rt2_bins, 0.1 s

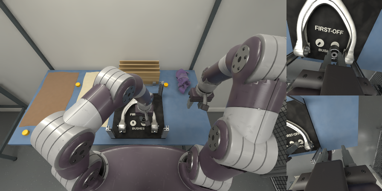R 361 -264 230, 0 0 -100, -1 -100 0, 45. L 350 -3 98, 0 2 -100, -1 -100 -2, 21. Base. Head 0 56. Camera 13 -1 838, 56 0 -83, 0 -100 0

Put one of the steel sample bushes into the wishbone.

0 128 128 128 128 128 128 132 129 128 126 128 128 128 255 128 128 128 128 128
